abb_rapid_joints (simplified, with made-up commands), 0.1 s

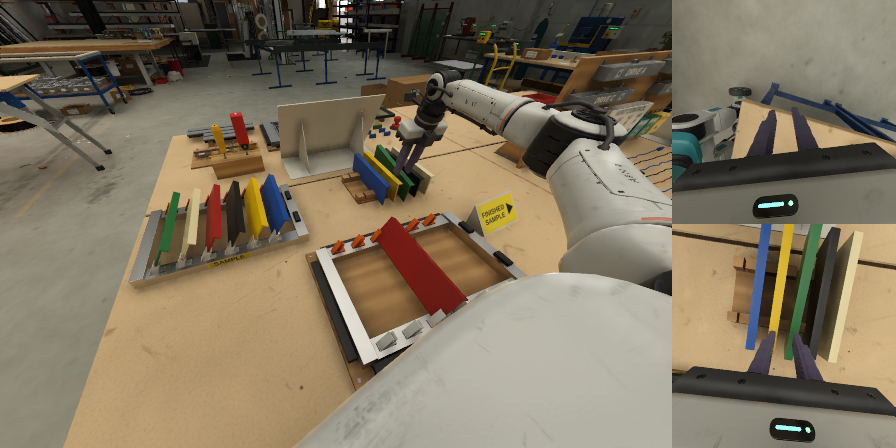R joints 93 63 -89 50 -90 79 0, 560 -602 116, 25 -3 -97, -22 -97 -3, 32. L joints 118 72 -105 113 102 -97 -36, 391 350 168, 0 0 -100, 97 22 0, 29. Torso joints 363. Base. Head -34 43. Camera 138 -47 488, 60 -41 -68, -57 -82 0
T_ROB_R: MoveAbsJ [93.0,63.2,-88.8,50.2,-89.6,79.1,0.0], v10, fine, tool0;
T_ROB_R: g_MoveTo 32.0;
T_ROB_L: MoveAbsJ [117.8,72.1,-105.3,113.3,102.3,-97.0,-36.3], v10, fine, tool0;
T_ROB_L: g_MoveTo 29.0;
Set_torso [363.3];
Set_base [0.0,0.0,0.0];
Set_head [-34.4,43.0];

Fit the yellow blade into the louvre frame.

T_ROB_R: MoveAbsJ [93.4,60.9,-87.6,47.4,-90.3,75.5,-0.2], v200, fine, tool0;
T_ROB_R: g_MoveTo 29.0;
T_ROB_L: MoveAbsJ [117.7,72.2,-105.3,113.2,102.2,-96.9,-36.4], v10, fine, tool0;
Set_base [0.1,0.1,0.0];
Set_head [-34.3,43.0];
